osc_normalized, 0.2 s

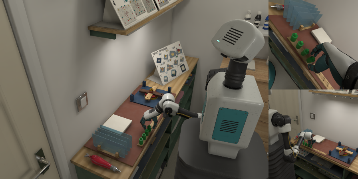R 345 -243 55, 0 0 -100, 98 22 0, 38, tips 15 20 124, 24 73 125, 6 73 125, -10 40 66, -21 39 60. Base. Camera 139 734 970, 25 -81 -54, -96 -29 -1

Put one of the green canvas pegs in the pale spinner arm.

[0.001, -0.001, -0.014, 0.000, 0.000, 0.000, 0.21, 0.000, 0.000, 0.000, 0.000, 0.000, 0.000, 0.000, 0.000, 0.000, 0.000, 0.000, 0.000, 0.000, 0.000, 0.000, 0.000, 0.000, 0.000]
